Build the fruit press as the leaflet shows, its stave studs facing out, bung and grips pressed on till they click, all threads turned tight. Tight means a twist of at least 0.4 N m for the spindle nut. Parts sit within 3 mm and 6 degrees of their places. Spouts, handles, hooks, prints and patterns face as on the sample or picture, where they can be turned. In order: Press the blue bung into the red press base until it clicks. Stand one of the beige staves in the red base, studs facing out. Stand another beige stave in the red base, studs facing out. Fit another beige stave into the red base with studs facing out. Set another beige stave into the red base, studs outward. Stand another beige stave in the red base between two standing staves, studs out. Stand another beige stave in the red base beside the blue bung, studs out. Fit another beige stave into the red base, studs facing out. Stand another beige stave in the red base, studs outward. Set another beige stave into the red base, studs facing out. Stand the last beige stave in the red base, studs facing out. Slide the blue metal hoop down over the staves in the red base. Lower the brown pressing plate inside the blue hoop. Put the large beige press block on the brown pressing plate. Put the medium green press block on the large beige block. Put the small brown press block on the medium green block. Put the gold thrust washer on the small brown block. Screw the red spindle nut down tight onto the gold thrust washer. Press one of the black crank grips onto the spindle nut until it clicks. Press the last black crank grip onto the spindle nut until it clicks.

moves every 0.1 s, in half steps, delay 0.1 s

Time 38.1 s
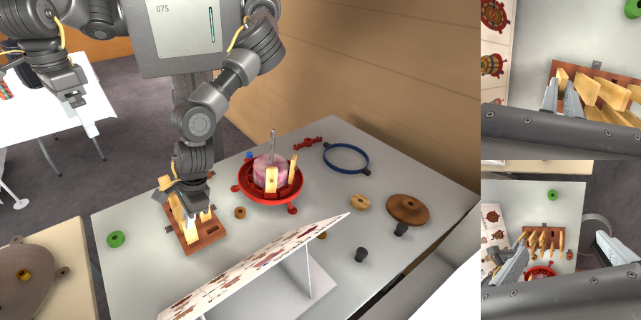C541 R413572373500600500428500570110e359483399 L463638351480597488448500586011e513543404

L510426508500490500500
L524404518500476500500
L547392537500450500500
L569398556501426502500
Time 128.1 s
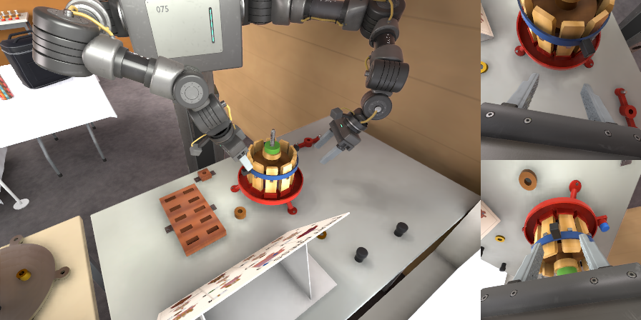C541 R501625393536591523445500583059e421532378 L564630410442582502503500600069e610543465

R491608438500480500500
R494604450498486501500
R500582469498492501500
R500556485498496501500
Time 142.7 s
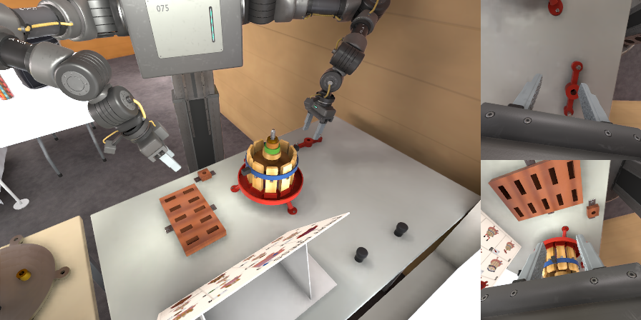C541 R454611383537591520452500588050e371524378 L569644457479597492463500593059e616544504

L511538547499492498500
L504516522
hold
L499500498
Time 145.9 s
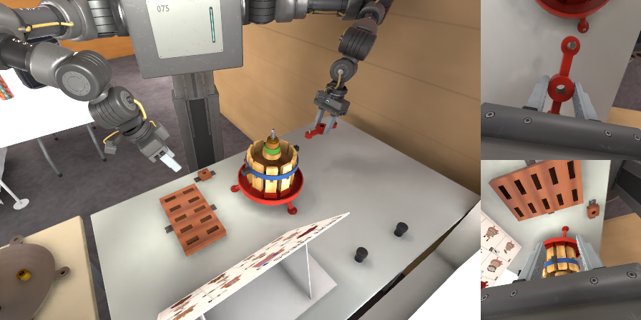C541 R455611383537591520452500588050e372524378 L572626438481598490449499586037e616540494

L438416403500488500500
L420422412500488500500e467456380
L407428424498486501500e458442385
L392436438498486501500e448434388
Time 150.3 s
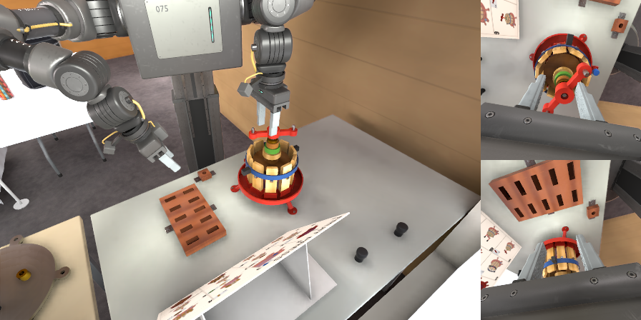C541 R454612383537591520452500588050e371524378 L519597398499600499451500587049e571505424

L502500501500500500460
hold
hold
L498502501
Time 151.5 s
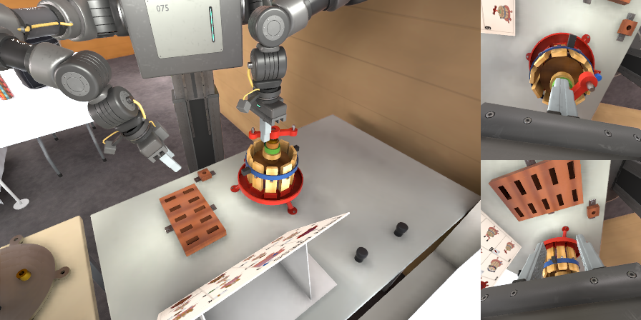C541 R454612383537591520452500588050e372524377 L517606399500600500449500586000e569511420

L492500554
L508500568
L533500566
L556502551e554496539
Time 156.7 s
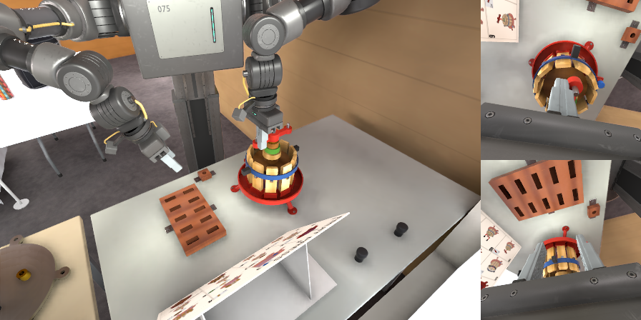C541 R455612383537591520452500588050e372524377 L515609394501600499448501586000e565515417

L478500517
hold
hold
hold
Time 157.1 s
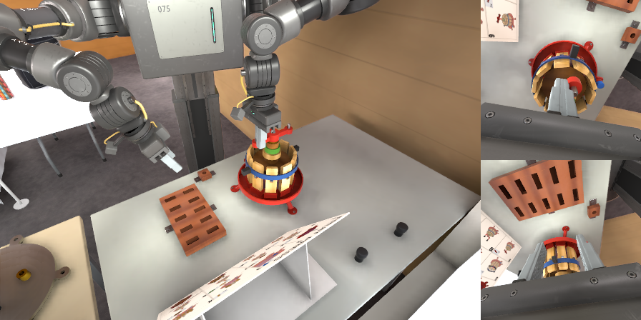C541 R455612383537591520452500588050e372524377 L515609395502600498448503585000e564515417

L488498503
L496494495
L498478494
L498458499501500504540e504462514
L502436499501498502540e503444520
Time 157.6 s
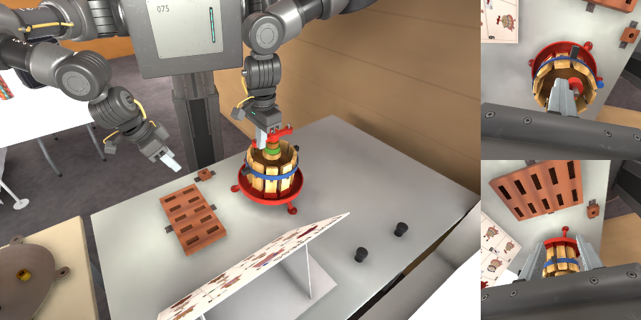C541 R455611383537591520452500588050e371524378 L515608394501600499449501586000e565515417

L510426499501496502540e511444526
R502500501 L535442490498486507532e539468535
L563472479494474510500e564494543
R502500499 L591510461489462513500e584526548
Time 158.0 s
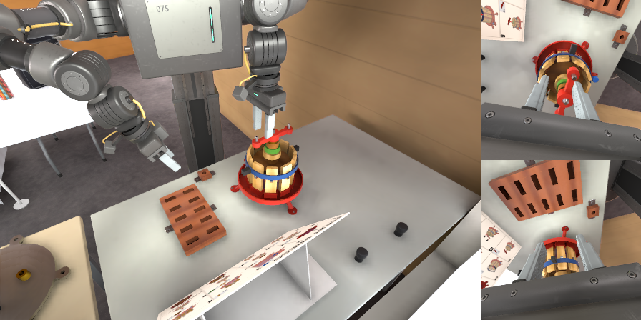C541 R454611383537591520452500588050e371524378 L517594393499600499445500584046e568505422

L606536448486454516500e587544551
L608554441484450517500e582560548
L602560435483448513500
R498500501 L595566430482450511500
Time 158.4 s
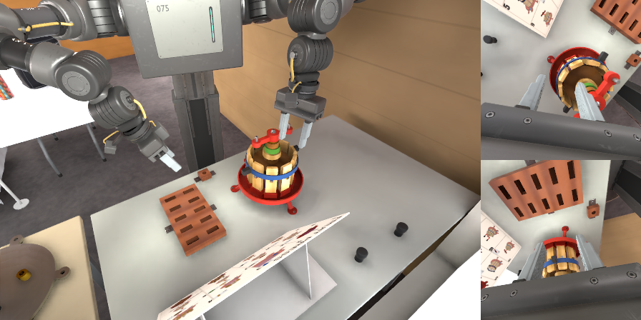C541 R455611383537591520452500588050e372524377 L537600383490599488423500563050e585512432

L591570423480450510500
L585574418477452508500
L582578415479452506500
L576580413478454504500
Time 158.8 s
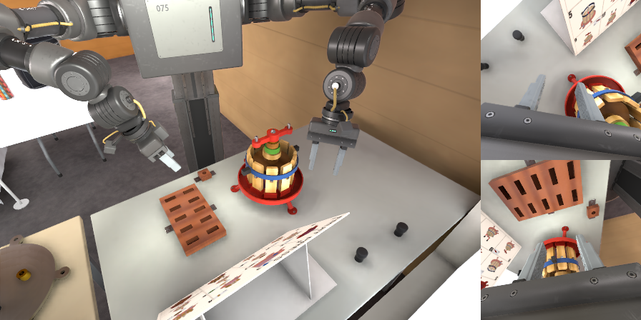C541 R454611383537591520452500588050e372524377 L555613368490595472406499533050e593526437

L569582411478454502500
L562584408479456500500
L558586407479458500500
L548588412481462497500
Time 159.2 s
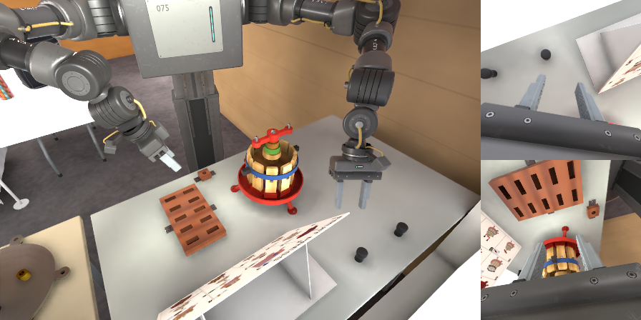C541 R455611383537591520452500588050e372524377 L571630351499591458400499502050e590541433

L540586425482468497500
L523570448489478497500
L509550471493488498500
L498524486
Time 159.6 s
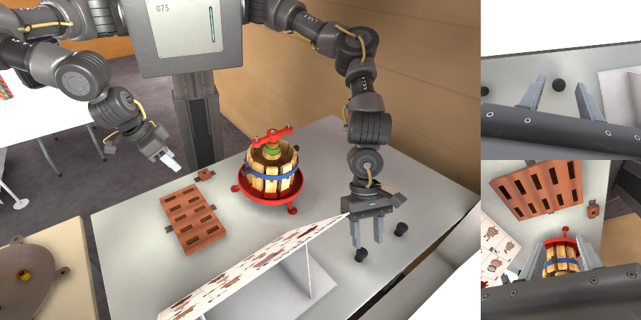C541 R455612383537591520452500588050e372524377 L580647336511586450402500479050e578557425

L497510497
hold
hold
hold
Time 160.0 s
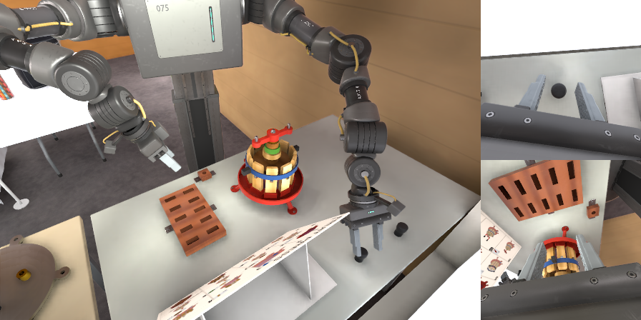C541 R454611383537591520452500588050e372524377 L580650334512585449403500477050e575560424

L498510499
L498522499
L498538501
L500546500
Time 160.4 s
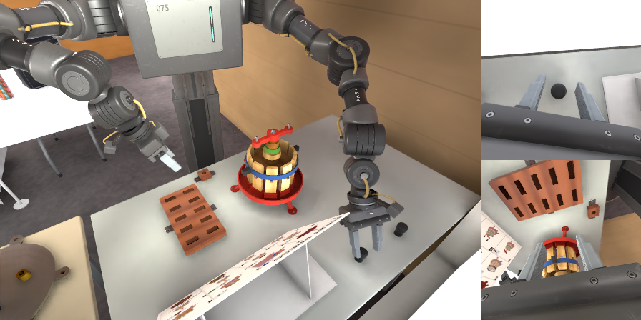C541 R454611383537591520452500588050e372524377 L580651334512585448403500477050e574562424

L500542500
L500530500500500500460
L498516501500500500460
L500506500500498500460
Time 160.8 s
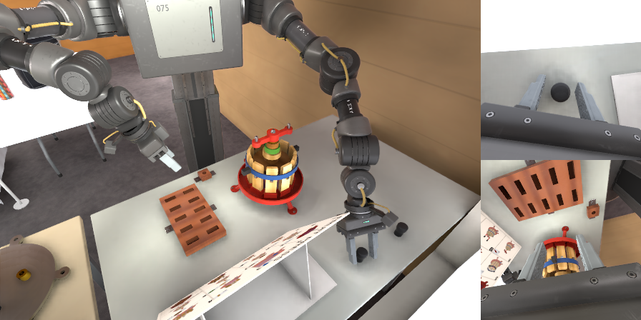C541 R455611383537591520452500588050e372524377 L579660334512585449403500478050e569568423

L500502500500500500460
L500500500500500500470
hold
hold
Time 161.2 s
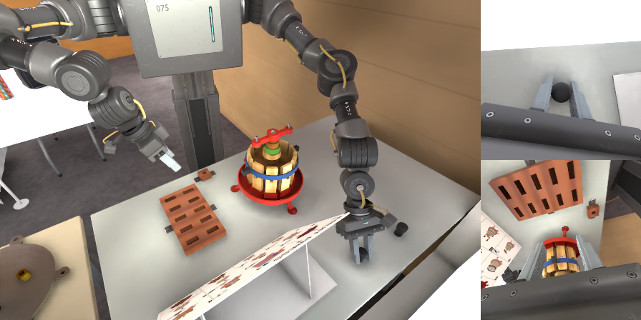C541 R454611383537591520452500588050e372524377 L579661334512585449403500477026e568569423

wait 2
L498484501
L495462504
L480430518500496500500e556436514
L463410537500490500500e567422523
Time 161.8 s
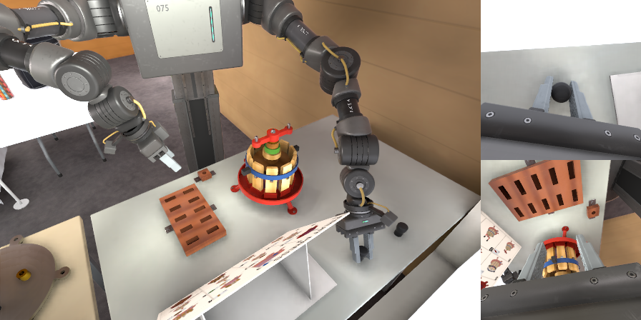C541 R454612383537591520452500588050e372524377 L579658334512585449403500477026e571566423

L444400555500486500500e561422525
L433402564500484500500e548432524
L426410570500484500500e528442513
L424416571502484499500
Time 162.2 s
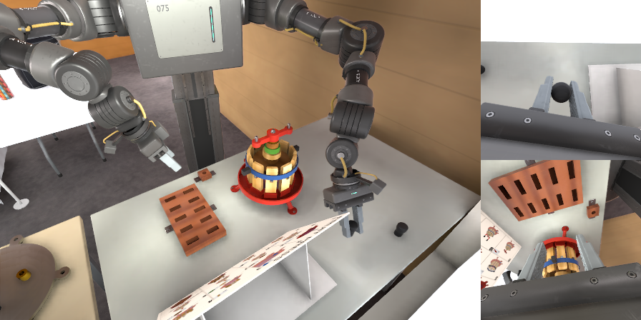C541 R455611383537591520452500588050e372524378 L569639344517585449405500469026e583551428

L420420572502482501500
L419422574502480501500
L415424577500480500500e455432458
L412426578502482499500e427392447
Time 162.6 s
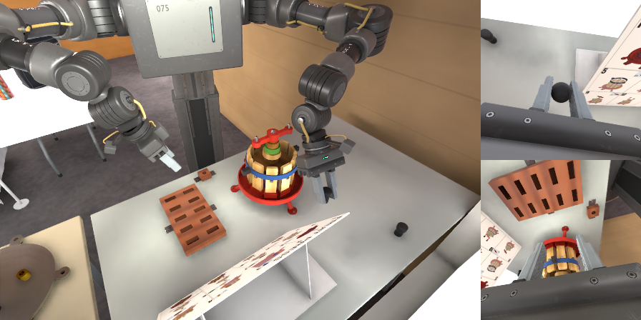C541 R455611383537591520452500588050e372524377 L553623359522585452409499458026e584542427

L414428580502480499500e402370444
L415430582502478499500e377358451
L415434583502478499500e353354464
L413438584504480499500e336352483
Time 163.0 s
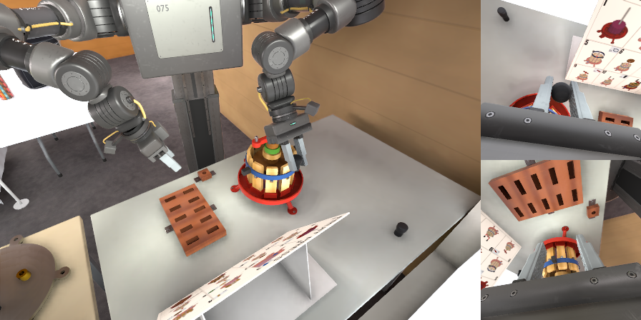C541 R454611383537591520452500588050e372524377 L536608374528585454416499446026e566518417

L416442585504480499500e330368501
L421452582502480499500e351404510
L440472562502484499500
L461492540502488499500
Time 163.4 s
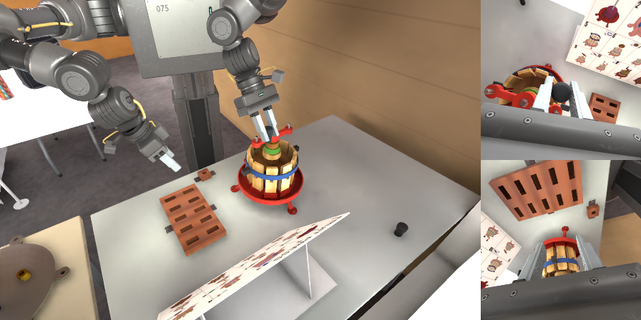C541 R454611383537591520452500588050e372524377 L519597391534585459424499435026e535492416

L482502517
L493502506
hold
hold
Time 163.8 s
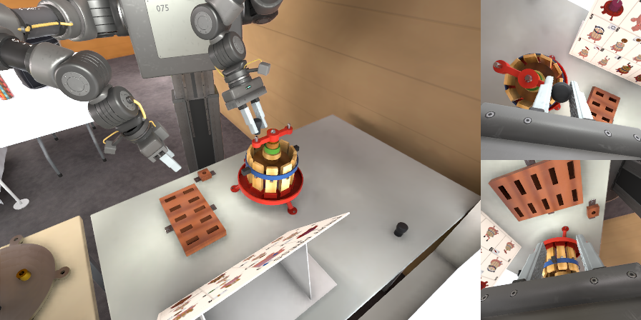C541 R455612383537591520452500588050e372524377 L514596396536585462427500431026e526490416

hold
hold
L500510500
L500520500
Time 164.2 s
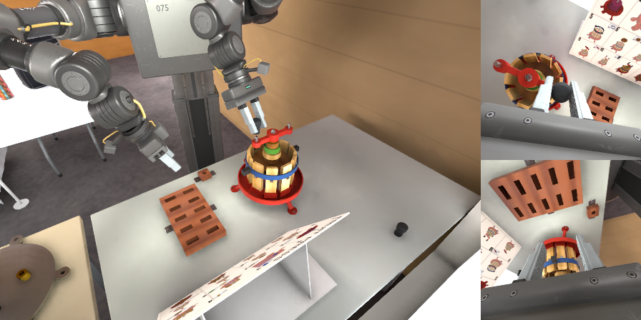C541 R454611383537591520452500588050e372524377 L514595396536585462427500431026e526490416

L501526502
L501526502
L500524500
L500522500
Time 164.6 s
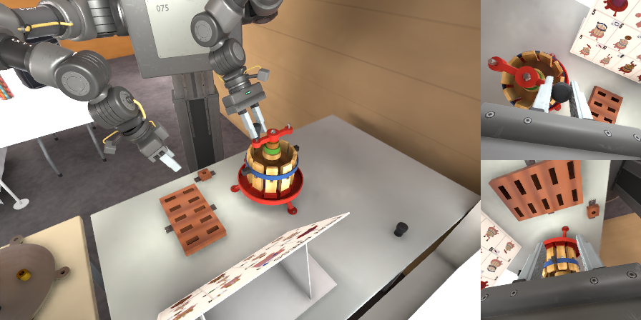C541 R454611383537591520452500588050e372524377 L514600396536585461427500432026e525495414

hold
hold
hold
L500504500500500500510
L500504500500500500509
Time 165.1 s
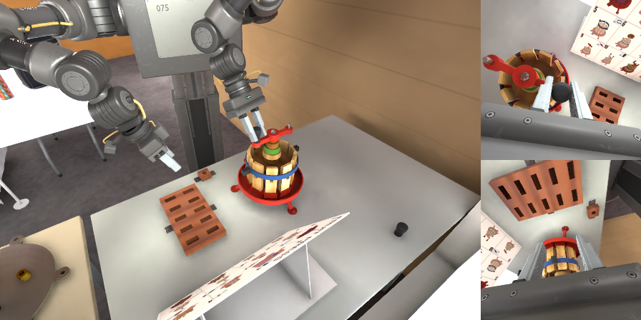C541 R454611383537591520452500588050e372524377 L514602396537585461427500431026e525497412

hold
hold
L500498500
L501484502
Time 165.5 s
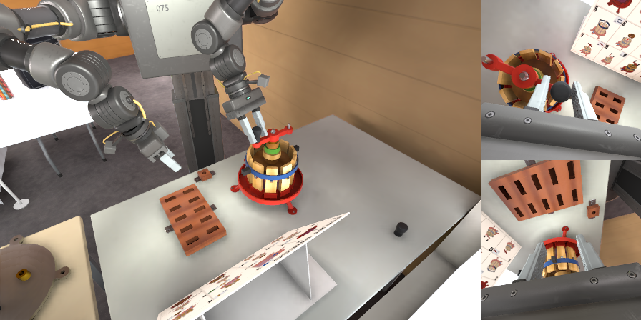C541 R454612383537591520452500588050e372524377 L514603396537585461427500431035e524497412

L501468502502500501500
L499454502509500510500
L497452505520500519500
L496470507539500535500e635476540
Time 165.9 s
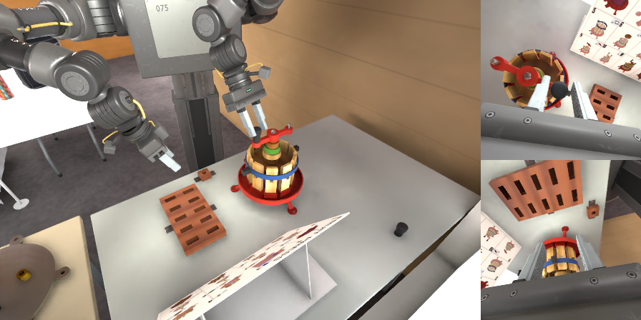C541 R454611383537591520452500588050e372524377 L513596397533588465427500431035e529492415

L494492510553500550500e656512538
L494500508548500547500
L495502504535500536465
L495502504520500519500
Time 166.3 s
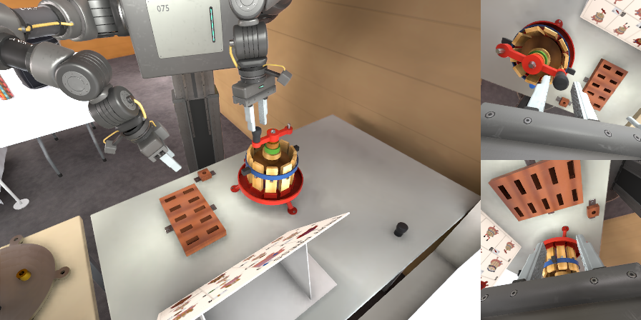C541 R455611383537591520452500588050e371524378 L512594398505600494427500432035e555492422

hold
L496498501
hold
hold
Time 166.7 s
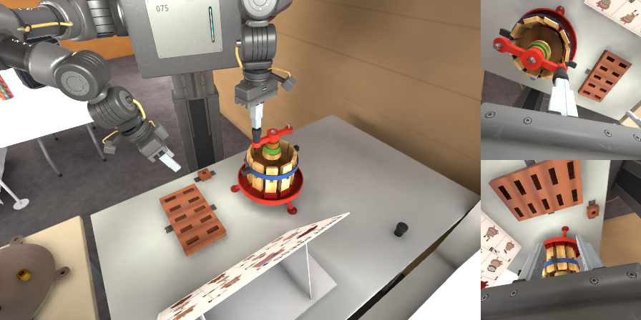C541 R454611383537591520452500588050e372524378 L511594398500600500427500432000e561495423

L502502499
L500508500
L499516502
L499520502
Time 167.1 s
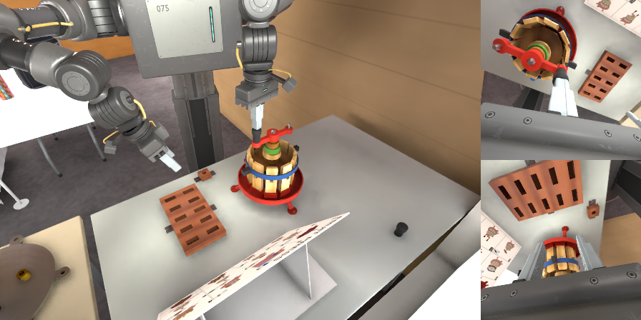C541 R454611383537591520452500588050e372524378 L512595398500600500427500431000e561495423

L500522500
L500530500
L502536499
L502536499
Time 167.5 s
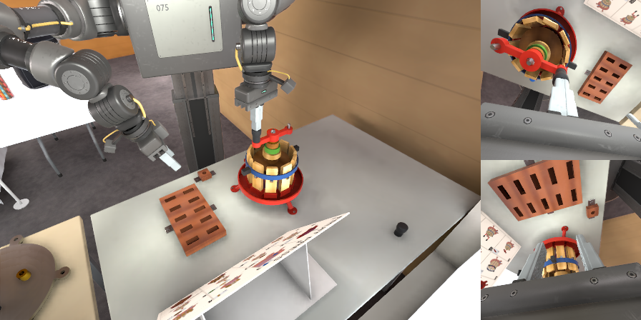C541 R454611384537591520452500588050e372524377 L512596399500600499427500431000e560496422

hold
hold
L502516499
L502498499502500499540
L504484499500500500540
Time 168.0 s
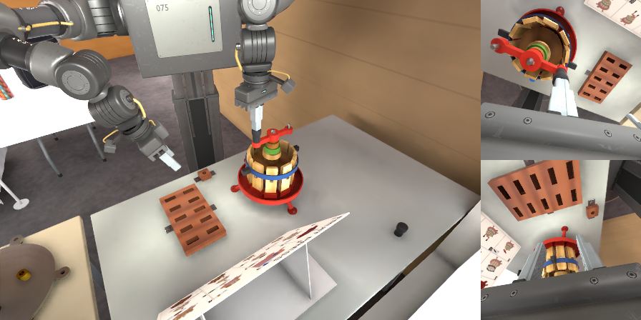C541 R454611384537591520452500588050e372524377 L512596399500600499427500431000e560496422

L512474497498502501540
L538480487495504497535
L569502473492504494500e528496517
L598528457489506491500
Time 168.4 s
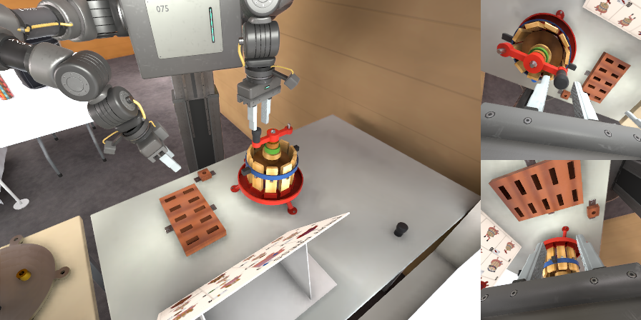C541 R454611383537591520452500588050e371524378 L515592397501600499426500432043e563494424

L614548448487508489500
L620560446486508487500
L619562451486508487500e561568510
L617564451484508488500e568584514
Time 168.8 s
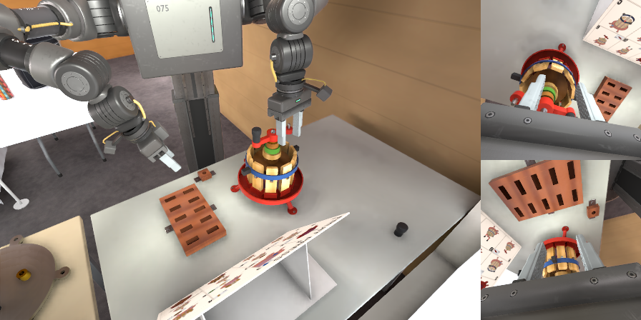C541 R455611383537591520452500588050e371524378 L536600388508599491423500436050e572499427

L615566452484508488500e570594520
L617570449484508488500e560588523
L617572449485508490500e550582524
L613570450485508490500e544582525
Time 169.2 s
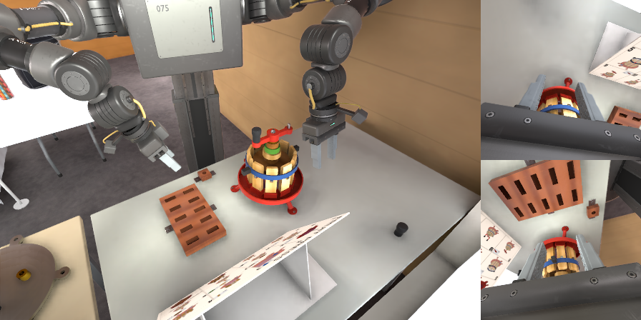C541 R454611383537591520452500588050e371524378 L560614378515597480420500441050e585517431

L613570452485508490500
L613570452485508490500
L613572450482508488500
L610572449483508490500
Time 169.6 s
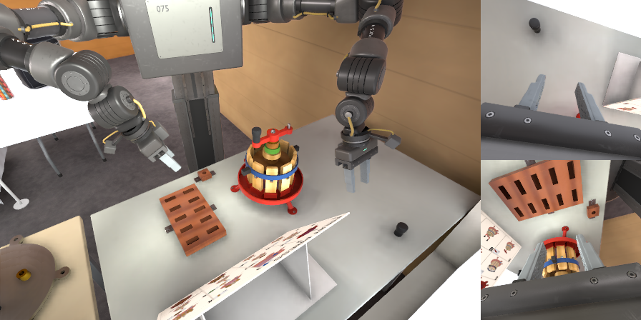C541 R454611383537591520452500588050e371524378 L583628368519594470416500445050e592531436

L610572449483508490500e507578511
L607570452483508492500
L600568456485508492500
L573550465488506493500
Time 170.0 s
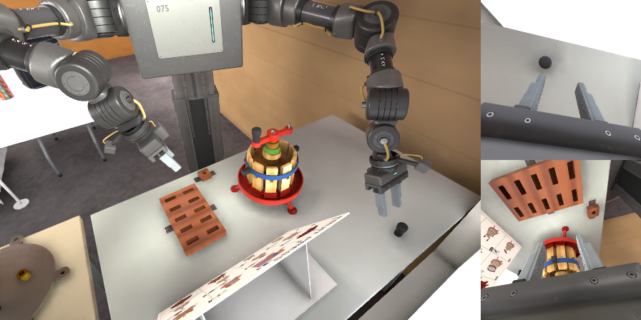C541 R454611383537591520452500588050e371524378 L605643358523588460414500450050e593546437

L546532477490504494500
L522512488
hold
L499498498
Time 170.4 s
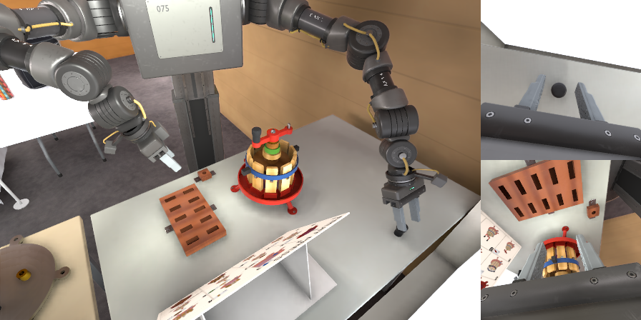C541 R455611383537591520452500588050e372524378 L617650353525585454412500453050e590555436

hold
hold
L498512499
L496524499
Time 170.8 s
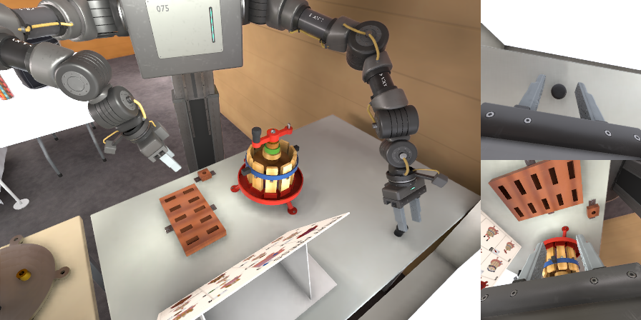C541 R455611383537591520452500588050e372524378 L617650353525585453412500453050e590555436

L498540501
L500546500
L498542501
L500528500500500500460
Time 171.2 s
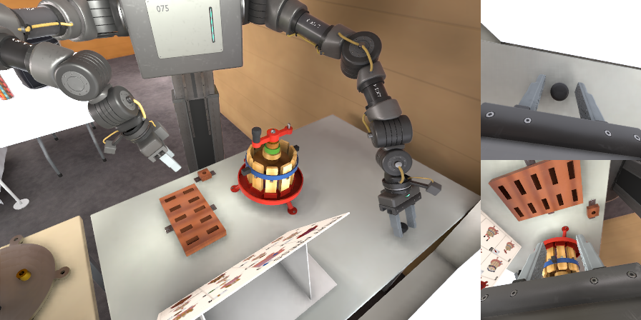C541 R454611383537591520452500588050e372524378 L616659353525585454412500453050e587561434

L499514498500500500460
L500508500500500500460
L500502500500500500460
L501500502500500500469
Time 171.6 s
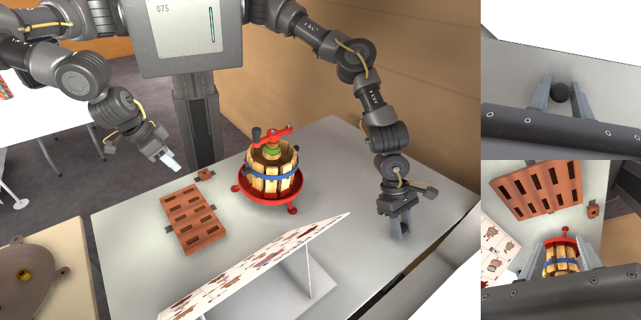C541 R454611383537591520452500588050e372524378 L616661353525585453412500453027e584565433

hold
hold
hold
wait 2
L498482501
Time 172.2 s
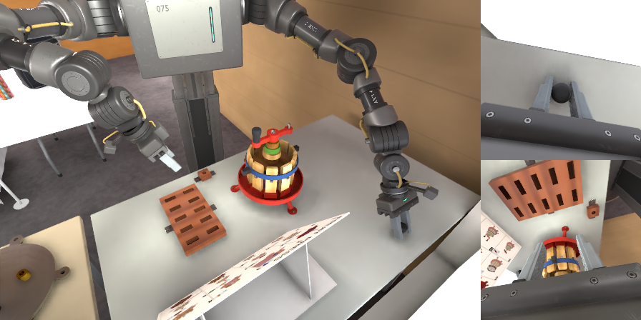C541 R454611383537591520452500588050e372524378 L616661353525585453412500453026e585565433

L493460504500504500500
L474430518500518500500
L449408535500534500500e578414564
L426400549501546502500
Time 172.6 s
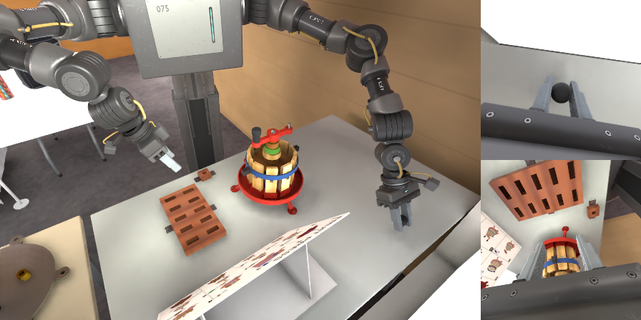C541 R455612383537591520452500588050e372524378 L614654354523585452410500457026e591557437

L412404557501554502500
L403412564501560502500
L401416569501564502500e548450584
L397420570501566502500e538462577
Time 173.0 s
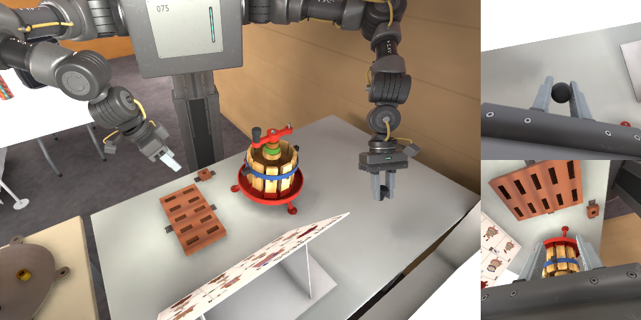C541 R455611383537591520452500588050e372524378 L598635365505585447400501491026e604541453

L397422572501566502500
L394424575501568502500
L395428577502568499500
L391428580502570499500
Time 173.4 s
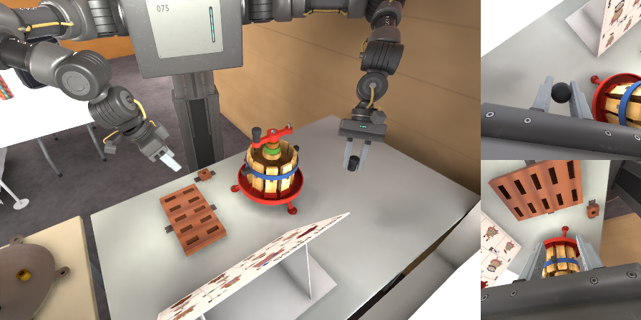C541 R455611383537591520452500588050e372524378 L575617381479585451409500541026e611533467

L391430580502570501500
L392434582501570502500e499462511
L390438584501572502500
L395444585502570499500
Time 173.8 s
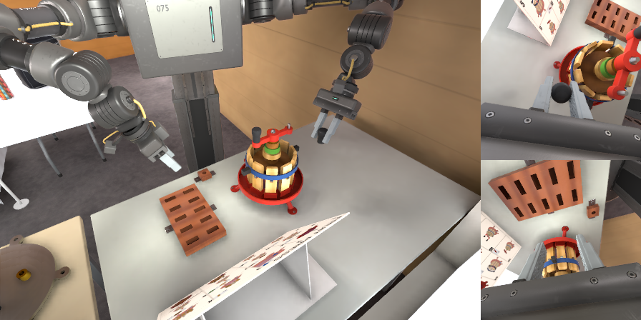C541 R455611383537591520452500588050e372524378 L553603398459585466438501578026e612526472

L403454578502566499500
L427472559502550501500
L452490538502532501500
L476500519501516502500
